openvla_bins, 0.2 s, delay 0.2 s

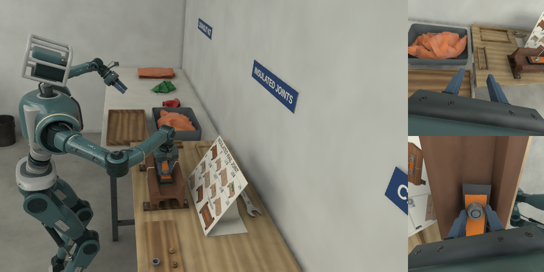R -185 169 1619, -9 89 44, -88 14 -45, 40. L -475 -274 2012, 68 66 31, -1 44 -90, 50. Base. Camera 1018, 9 -89 -45

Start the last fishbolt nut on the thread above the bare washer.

135 120 109 130 125 111 93 128 128 128 128 128 128 115 128 128 128
